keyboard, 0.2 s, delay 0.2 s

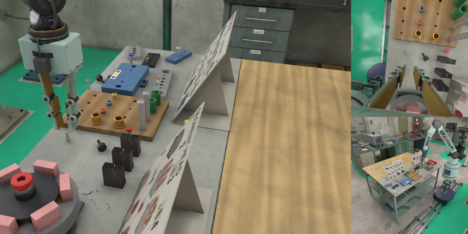R -289 546 783, 0 100 -2, 97 -1 -23, 30. Base. Camera 1515, 1 56 83, 100 -2 0

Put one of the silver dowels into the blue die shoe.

> a7 f8 w15
